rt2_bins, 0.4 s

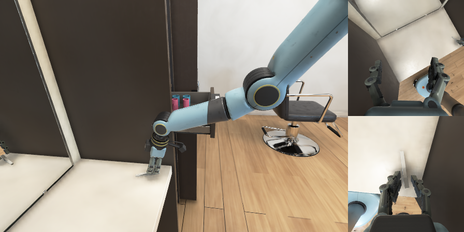R 555 -348 754, 31 -11 -95, 25 -95 19, 26. L 639 224 1119, 42 -30 -85, -51 -86 4, 104. Camera 343 207 1244, 18 -89 -41, -98 -17 -5

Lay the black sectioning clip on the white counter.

0 110 132 188 118 111 146 190 128 128 128 128 128 128 0
